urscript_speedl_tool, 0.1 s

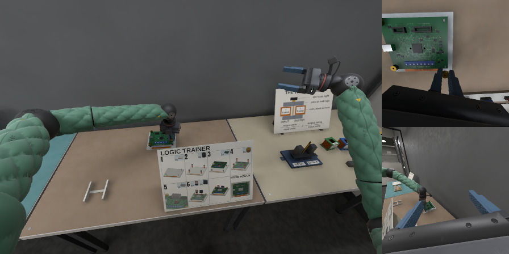R 396 289 630, -87 7 49, 47 -23 85, 110. L -121 695 654, 0 100 0, 99 0 -17, 15. Base. Camera 766, 0 68 74, 100 0 0

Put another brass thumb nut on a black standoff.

speedl(in_tool([0.000, 0.000, 0.000, 0.00, 0.00, 0.00]), a=5) # right
rq_move(0) # right
speedl(in_tool([0.015, 0.002, 0.046, 0.00, 0.00, 0.00]), a=5) # left
rq_move(255) # left
set_base([0.000, 0.000, 0.00])
